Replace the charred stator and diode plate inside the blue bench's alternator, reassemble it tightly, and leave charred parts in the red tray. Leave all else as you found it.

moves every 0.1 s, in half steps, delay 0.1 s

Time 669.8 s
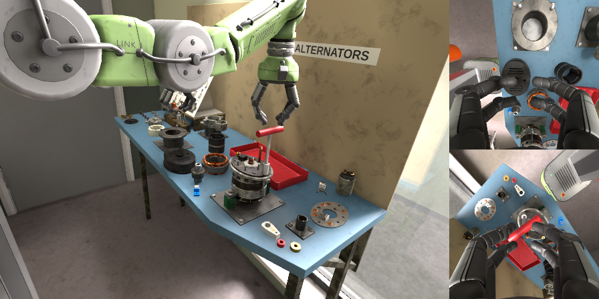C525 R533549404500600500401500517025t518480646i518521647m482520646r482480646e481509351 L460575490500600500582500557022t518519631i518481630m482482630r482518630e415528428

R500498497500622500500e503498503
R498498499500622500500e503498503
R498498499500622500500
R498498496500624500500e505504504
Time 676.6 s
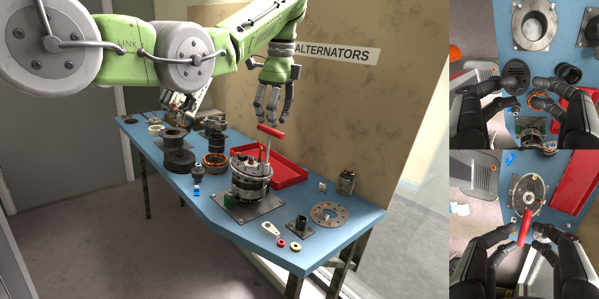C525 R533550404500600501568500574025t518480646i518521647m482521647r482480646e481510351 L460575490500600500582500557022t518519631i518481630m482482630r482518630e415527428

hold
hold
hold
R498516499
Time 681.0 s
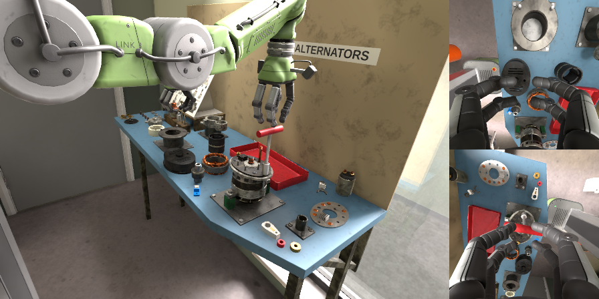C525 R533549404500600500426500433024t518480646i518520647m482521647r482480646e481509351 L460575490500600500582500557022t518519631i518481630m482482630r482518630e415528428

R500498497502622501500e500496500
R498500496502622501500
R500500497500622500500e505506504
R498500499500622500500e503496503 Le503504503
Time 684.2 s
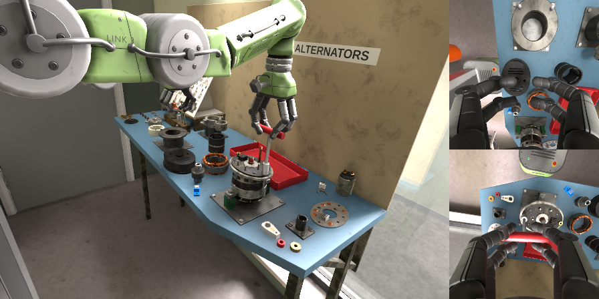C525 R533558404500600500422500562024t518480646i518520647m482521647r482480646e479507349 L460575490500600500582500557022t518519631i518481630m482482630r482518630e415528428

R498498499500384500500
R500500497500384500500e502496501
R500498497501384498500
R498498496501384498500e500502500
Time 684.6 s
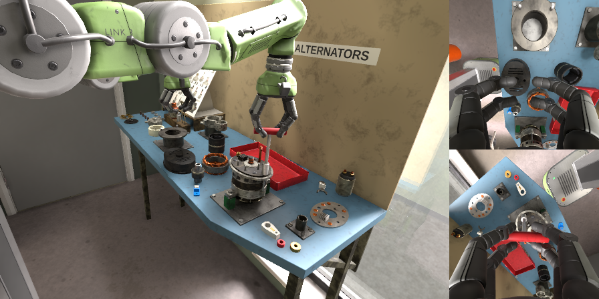C525 R533558404499600500401499484024t518480646i518520647m482521647r482480646e479504349 L460575490500600500582500557022t518519631i518481630m482482630r482518630e415528428

R497498497501384498500e502502501
R498500499498384499500e503502503
R498498499498384499500e503500503
R500500497500384500500
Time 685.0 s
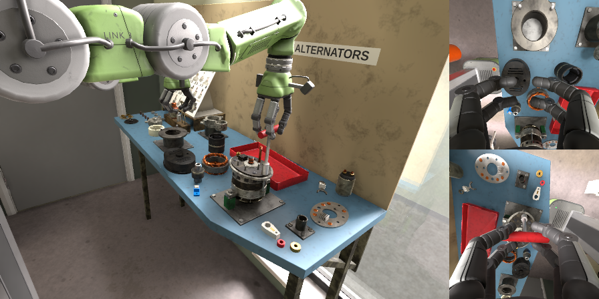C525 R533558404500600500445500416024t518480646i518520647m482521647r482480646e479504349 L460575490500600500582500557022t518519631i518481630m482482630r482518630e415529428

R500500497500384500500e502500501
R500498497500384500500e502506501 Le502500501
R497498497500388500500
R498498496500408500500e502500501 Le502496501
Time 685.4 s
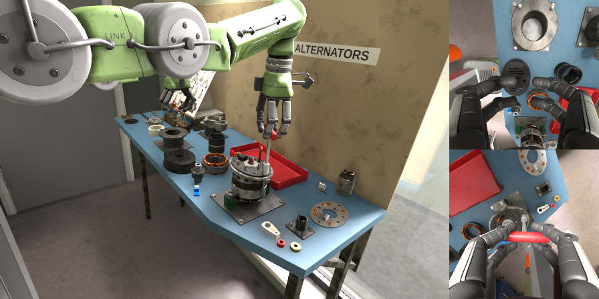C525 R533558404500600500525500403024t518480646i518520647m482521647r482480646e479504349 L460575490500600500582500557022t518519631i518481630m482482630r482518630e415529428

R500498497500436500500
R500488497501478498500e503506503 Le502496501
R498476499500516500500
R497462497502536501500
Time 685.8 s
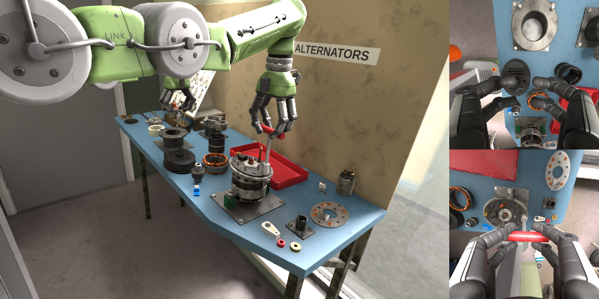C525 R533557404500600500566500425024t518480646i518520647m482521647r482480646e479504349 L460575490500600500582500557022t518519631i518481630m482482630r482518630e415528428

R498456499502544501500
R500468497500572500500
R500486497500602500500
R498498499500616500500
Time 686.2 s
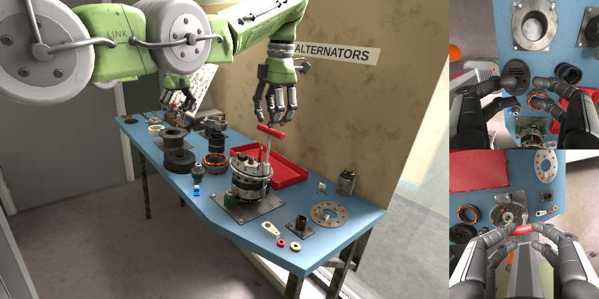C525 R533549404500600500535500407024t518480646i518520647m482521647r482480646e480503350 L460575490500600500582500557022t518519631i518481630m482482630r482518630e415528428

R500500497500618500500
R500500497500620500500e506514505 Le502498501
R500498497500620500500
R497498497500620500500
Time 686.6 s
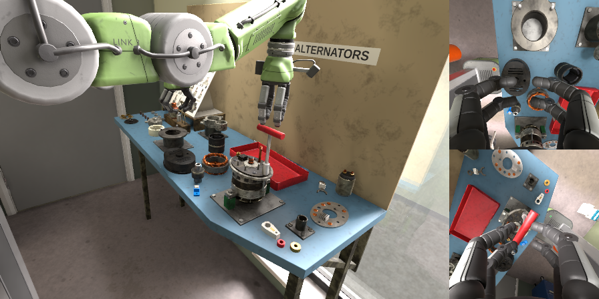C525 R533549404500600500453500411024t518480646i518520647m482521647r482480646e481507350 L460575490500600500582500557022t518519631i518481630m482482630r482518630e415528428

R497500497502620501500e503508503
R498500499502620501500
R500498497500620500500e505500504
R500500497500620500500e503496503 Le503504503
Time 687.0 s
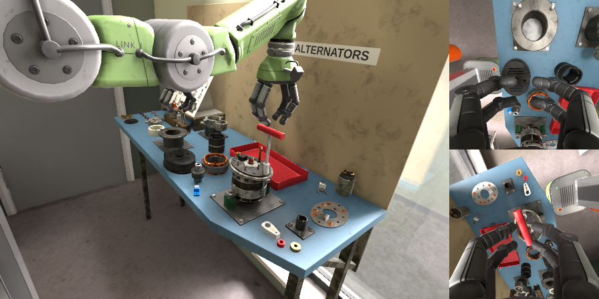C525 R533549404500600501402500478024t518480646i518520647m482521647r482480646e481509351 L460575490500600500582500557022t518519631i518481630m482482630r482518630e415528428

R498498499502620501500e502494501
R497500497502620501500
R497498497500622500500e505504504
R500500497499620502500e505498504
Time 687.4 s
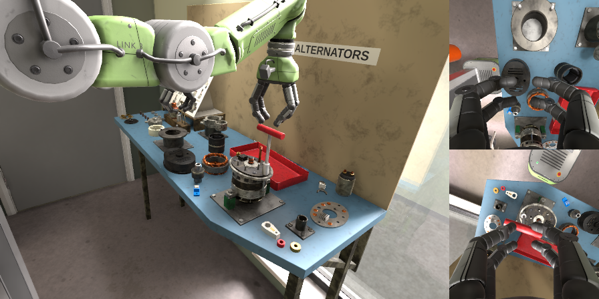C525 R533549404500600501420500560024t518480646i518520647m482521647r482480646e481509351 L460575490500600500582500557022t518519631i518481630m482482630r482518630e415528428

R500498497500620500500e503494503
R500500497500620500500e503500503
R497498497500622500500e503500503
R498498499502620501500e503500503
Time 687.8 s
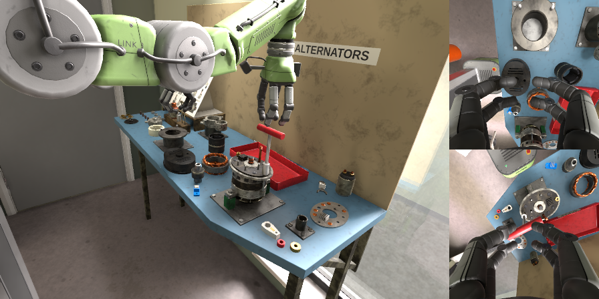C525 R533549404500600500494500600024t518480646i518520647m482521647r482480646e481509351 L460575490500600500582500557022t518519631i518481630m482482630r482518630e415528428

R500498497501618498500e502498501
R500500497500600500500e502500501
R497498497500576500500
R498498496500544500500
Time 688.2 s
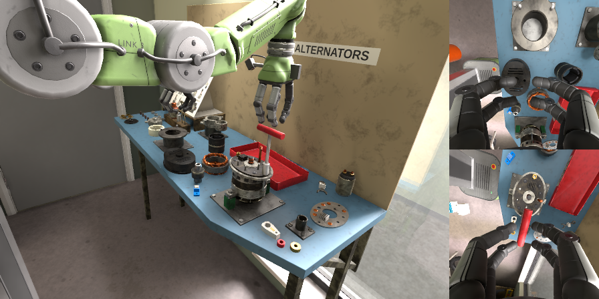C525 R533549404500600500568500573024t518480646i518520647m482521647r482480646e481509351 L460575490500600500582500557022t518519631i518481630m482482630r482518630e415528428

R500498497
hold
hold
R498516496
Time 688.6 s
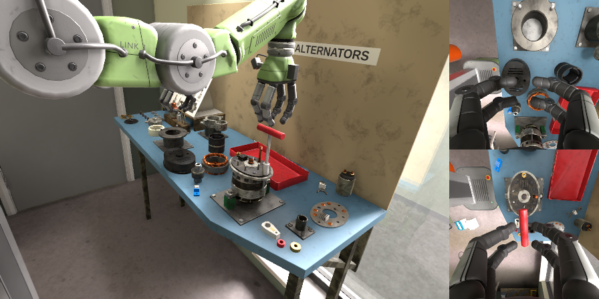C525 R533549404500600500581500559024t518480646i518520647m482521647r482480646e482510351 L460575490500600500582500557022t518519631i518481630m482482630r482518630e415528428

R498532496503496500500
R500540497503488500500
R498536499500474500500
R498522499500440500500e497496497 Le502502501
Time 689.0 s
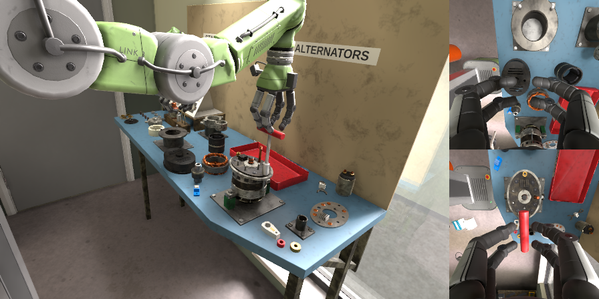C525 R533555404500600501579500562024t518480646i518520647m482521647r482480646e481514351 L460575490500600500582500557022t518519631i518481630m482482630r482518630e415528428

R497508497501406498500
R497500497501388498500
R497500497500384500500
R500498497500382500500
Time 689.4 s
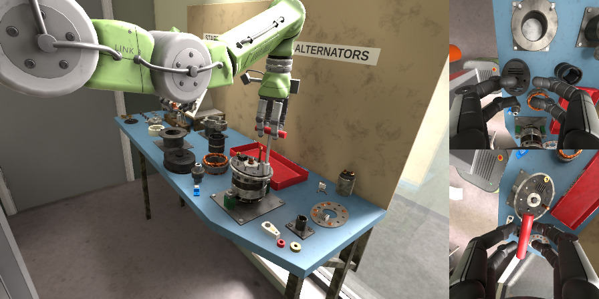C525 R533558404500600501532499595024t518480646i518520647m482521647r482480646e480512350 L460575490500600500582500557022t518519631i518481630m482482630r482518630e415528428

R500498497500382500500
R500498497501382498500
R498498499501384498500
R498498499500384497500
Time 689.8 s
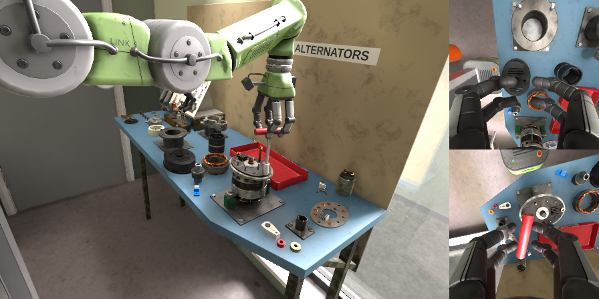C525 R533558404500600501450499587024t518480646i518520647m482521647r482480646e480509349 L460575490500600500582500557022t518519631i518481630m482482630r482518630e415528428

R498498499498382499500
R498498496500382500500
R500498497500382500500
R500498497501382498500e500496500
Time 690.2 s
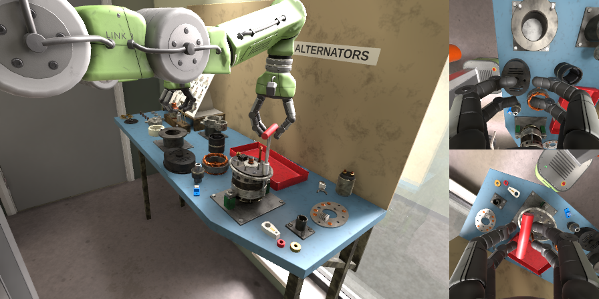C525 R533558404500600500402500520024t518480646i518520647m482521647r482480646e479505349 L460575490500600500582500557022t518519631i518481630m482482630r482518630e415528428

R498498499501382498500
R497500497500382500500e502502501
R498498499500382500500e503502503
R498498499501382498500
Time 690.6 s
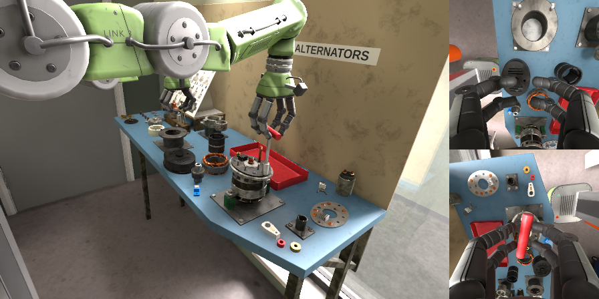C525 R533558404500600500420500440024t518480646i518520647m482521647r482480646e479504349 L460575490500600500582500557022t518519631i518481630m482482630r482518630e415528428

R500498497501382498500e500500500
R498500496501382498500e502502501
R498500496498382499500e503502503
R500498497498382499500e503502503
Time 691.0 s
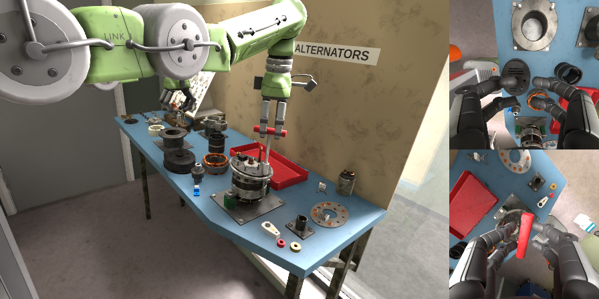C525 R533558404500600501491501400024t518480646i518520647m482521647r482480646e479504349 L460575490500600500582500557022t518519631i518481630m482482630r482518630e415529428

R498498499500386500500
R498498499500406500500
R500498497501436498500
R498500496501482498500
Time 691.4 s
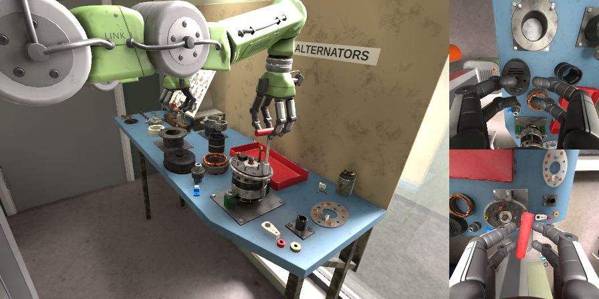C525 R533558404500600500564500423024t518480646i518520647m482521647r482480646e479503349 L460575490500600500582500557022t518519631i518481630m482482630r482518630e415529428

R500500497500520500500
R507498504500528500500
R515498510502520501500
R512498507
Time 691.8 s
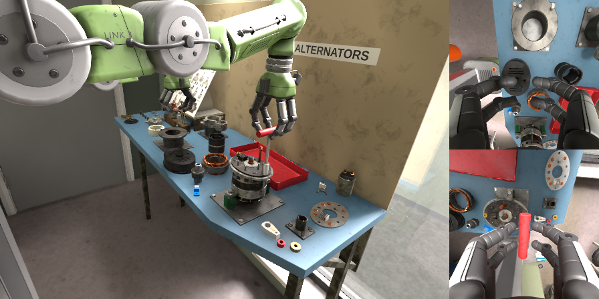C525 R533558405500600500564500423024t518480646i518520647m482521647r482480646e480503349 L459575489500600500582500557022t518519631i518481630m482482630r482518630e415529428

R503498503500504500500
hold
hold
hold
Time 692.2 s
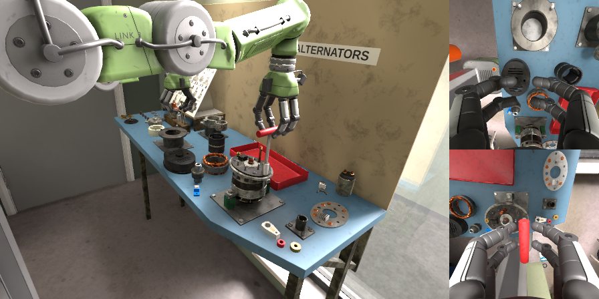C525 R535558406500600500560500420024t518480646i518520647m482521647r482480646e481503351 L460575490500600500582500557022t518519631i518481630m482482630r482518630e415529428

hold
R500500497t500504500i500494499m500494499r500504500
hold
Rt500504500i500495500m500494500r500504500
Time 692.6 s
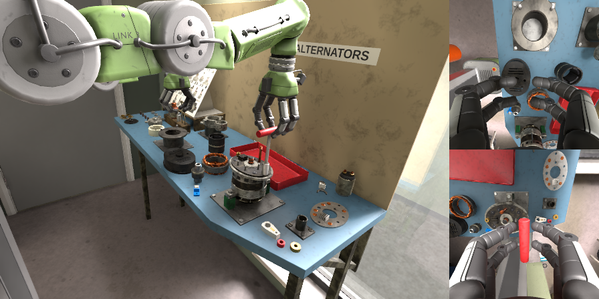C525 R535558406500600500560500420023t518481646i518519647m482520647r482480646e481503351 L460575490500600500582500557022t518519631i518481630m482482630r482518630e415529428

Rt500504500i500496500m500495500r500504500
Rt500504500i500501500m500495500r500504500
Rt500501499i500498499m500498499r500501499
Rt500512494i500481491m500481491r500518492
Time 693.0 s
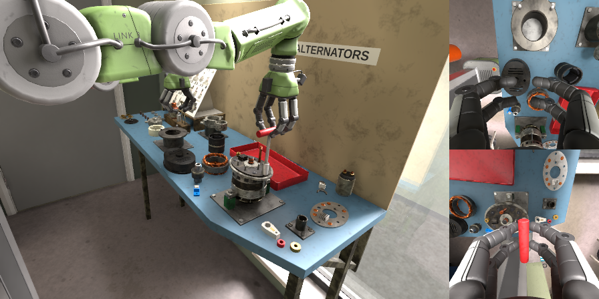C525 R535558406500600500560500420015t518485647i518516647m482515647r482484647e481503350 L460575490500600500582500557022t518519631i518481630m482482630r482518630e415529428

Rt500523487i500464479m500466479r500534480
Rt500531482i500456470m500457470r500543471
Ri500458472
R498492499t500529483m500459472
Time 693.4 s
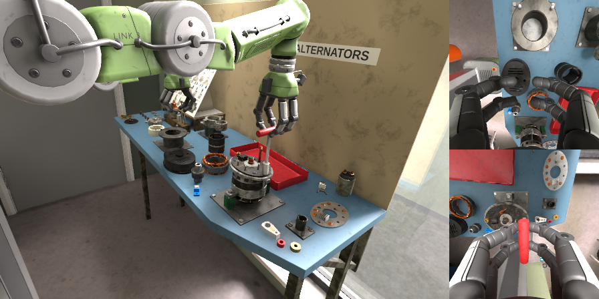C525 R535558406500600500560500420010t518487645i518513645m482512645r482486645e481503351 L460575490500600500582500557022t518519631i518481630m482482630r482518630e415529428

R497482497
R498474496
R500472497
R500470497
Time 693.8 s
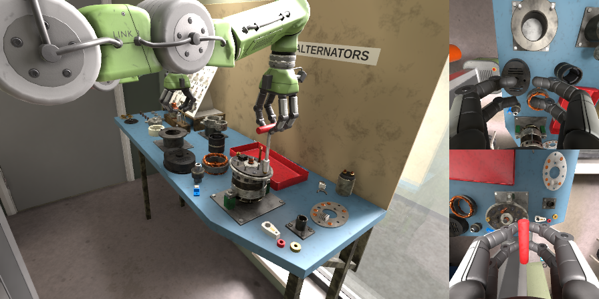C525 R535555406500600500560500420010t518487645i518513645m482512645r482486645e481502350 L460575490500600500582500557022t518519631i518481630m482482630r482518630e415529428

R498468499
R500468497500502500500
R502470494500506500500
R514484483500526500500
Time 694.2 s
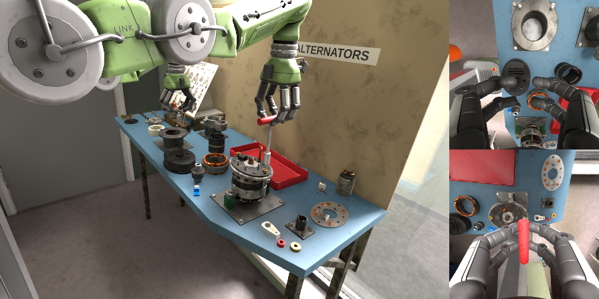C525 R535549406500600500560500420010t518487645i518513645m482512645r482486645e481499351 L460575490500600500582500557022t518519631i518481630m482482630r482518630e415529428

R529510469500558500500
R546538455500586500500
R555560447500602500500
R560574444500610500500
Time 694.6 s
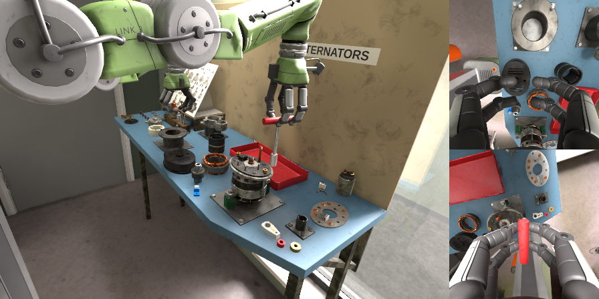C525 R541551401500600500527500404010t518487645i518513645m482512645r482486645e484502349 L459575490500600500582500557022t518519631i518481630m482482630r482518630e415529428

R558580444500610500500
R555580447501606498500
R550578450501598498500
R539566460501580498500
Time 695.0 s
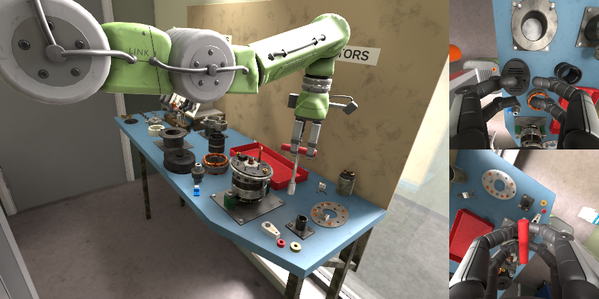C525 R553568390500600500451500413010t518487645i518513645m482512645r482486645e489513346 L460575490500600500582500557022t518519631i518481630m482482630r482518630e415529428

R525548474500554497500
R512528486500528497500
R505512494
hold
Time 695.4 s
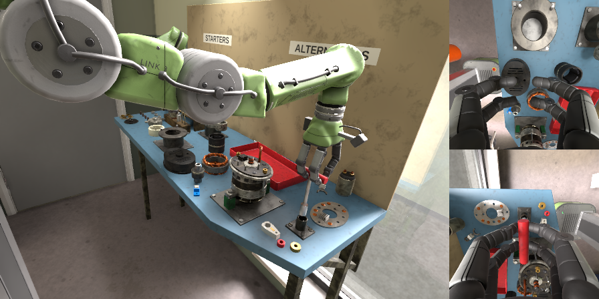C525 R559579384500600500420500441010t518487645i518513645m482512645r482486645e492518345 L460575489500600500582500557022t518519631i518481630m482482630r482518630e415529428

hold
hold
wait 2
R497496500
hold
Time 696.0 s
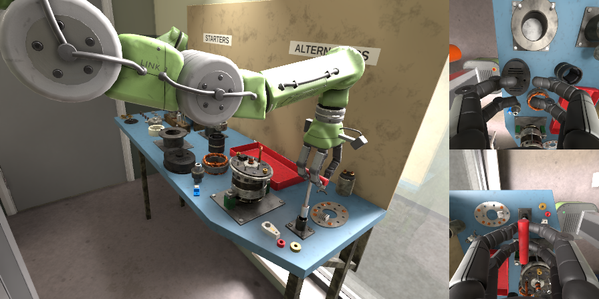C525 R560579384501600500419501441010t518487645i518513645m482512645r482486645e492519345 L460575490500600500582500557022t518519631i518481630m482482630r482518630e415529428

hold
hold
R497504497502502501500
R497512495
R497516495
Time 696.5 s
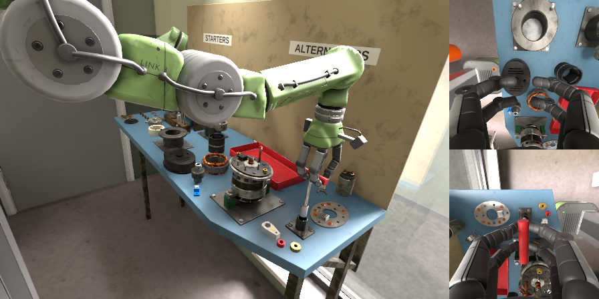C525 R560580384501600500419501441010t518487645i518513645m482512645r482486645e492519345 L460575490500600500582500557022t518519631i518481630m482482630r482518630e415529428

R497512497
R498506499
hold
R498498499503500500500
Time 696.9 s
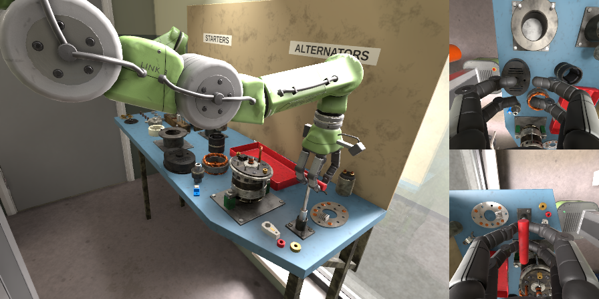C525 R559583383500600501419501442010t518487645i518513645m482512645r482486645e492520344 L460575489500600500582500557022t518519631i518481630m482482630r482518630e415529428

hold
hold
R498506499500500500500
R498514499
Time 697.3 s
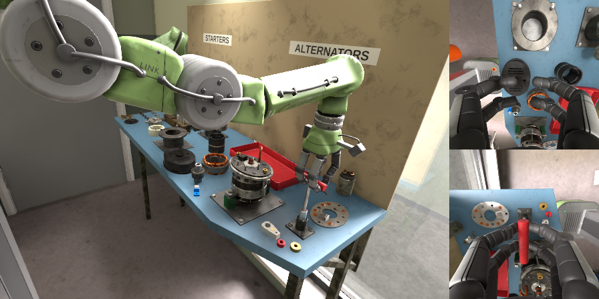C525 R559583383500600502419501442010t518487645i518513645m482512645r482486645e492520344 L460575490500600500582500557022t518519631i518481630m482482630r482518630e415529428

R497522500
R497524500
R497524497
R498520499
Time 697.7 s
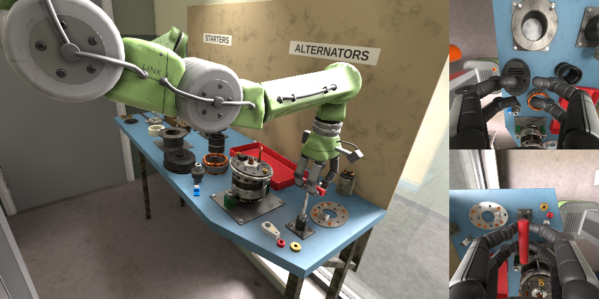C525 R559587384500600501419501442010t518487645i518513645m482512645r482486645e492521344 L460575490500600500582500557022t518519631i518481630m482482630r482518630e415529428

R498512499
hold
hold
Rt500515493i500477490m500477489r500523489 L510500488
